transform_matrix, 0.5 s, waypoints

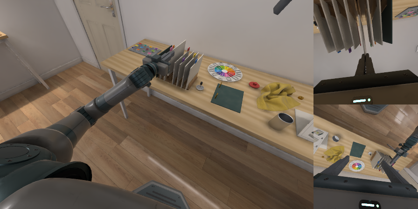R 555 -198 436, 27 18 -94, -3 98 18, 128. L 746 154 201, 96 -27 0, 27 96 1, 3. Base. Head 19 49. Camera 129 25 510, 62 21 -76, 32 -95 0
right matrix: -0.962 -0.031 0.272 0.555 0.020 0.983 0.183 -0.198 -0.273 0.182 -0.945 0.436; gripper: 0.128
left matrix: -0.001 0.274 0.962 0.746 0.005 0.962 -0.274 0.154 -1.000 0.005 -0.002 0.201; gripper: 0.003
base: 0.000 0.000 0.000
head: 0.329 0.854

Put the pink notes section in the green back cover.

right matrix: -0.962 -0.031 0.272 0.555 0.020 0.983 0.183 -0.198 -0.273 0.181 -0.945 0.435
left matrix: 0.017 0.286 0.958 0.721 0.045 0.957 -0.286 0.146 -0.999 0.048 0.004 0.396; gripper: 0.000
